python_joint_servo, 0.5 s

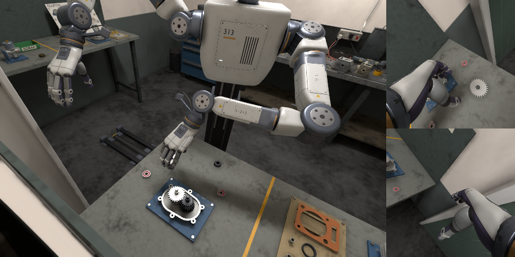R joints 9 138 -44 122 -34 11 156, 389 -489 271, 0 0 -100, 100 0 0, 96, tips 15 -12 123, 21 106 124, 4 106 125, -13 107 122, -28 104 102. L joints 66 5 -93 103 31 -74 66, 424 -162 91, 1 0 -100, -80 61 -1, 71, tips 15 -4 124, 21 -90 126, 4 -90 125, -12 -90 121, -27 -91 109. Torso joints 780. Base. Camera 843 -54 607, -74 -9 -66, -18 98 7
right.servo_j([0.165, 2.413, -0.763, 2.135, -0.585, 0.194, 2.720])
right.gripper.move(0.096)
right.move_thumb(0.015, -0.012, 0.123)
right.move_index(0.021, 0.106, 0.124)
right.move_middle(0.004, 0.106, 0.125)
right.move_ring(-0.013, 0.107, 0.122)
right.move_little(-0.028, 0.104, 0.102)
left.servo_j([1.146, 0.082, -1.622, 1.800, 0.548, -1.291, 1.156])
left.gripper.move(0.071)
left.move_thumb(0.015, -0.004, 0.124)
left.move_index(0.021, -0.090, 0.126)
left.move_middle(0.004, -0.090, 0.125)
left.move_ring(-0.012, -0.090, 0.121)
left.move_little(-0.027, -0.091, 0.109)
torso.move(0.780)
base.move(0.000, 0.000, 0.000)

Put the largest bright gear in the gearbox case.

left.servo_j([1.048, 0.005, -1.708, 1.763, 0.441, -1.268, 1.189])
left.gripper.move(0.072)
left.move_index(0.021, -0.089, 0.126)
left.move_ring(-0.012, -0.091, 0.121)
